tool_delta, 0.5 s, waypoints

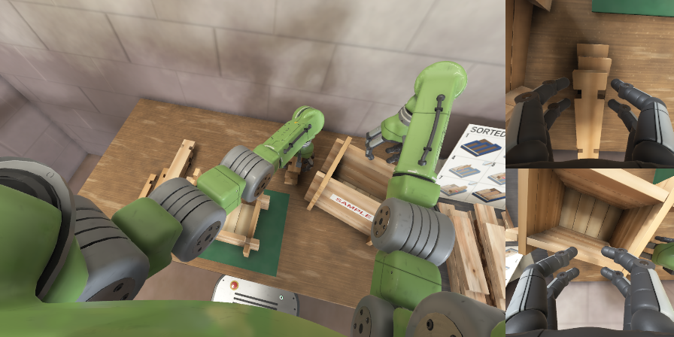R 379 573 379, 0 100 0, -97 0 22, 34, tips 19 -25 146, 18 25 146, -18 25 146, -18 -25 146. L 166 785 469, 0 100 0, -98 0 20, 61, tips 18 39 146, 18 -38 146, -18 -38 147, -18 38 147. Base. Head 13 60. Camera 830, 0 87 49, 100 0 0

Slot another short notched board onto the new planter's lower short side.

R500500499500500500504t500498500i500502500m500502500r500498500 L500500502500500500486t500492500i500508500m500508500r500492500 B500500500
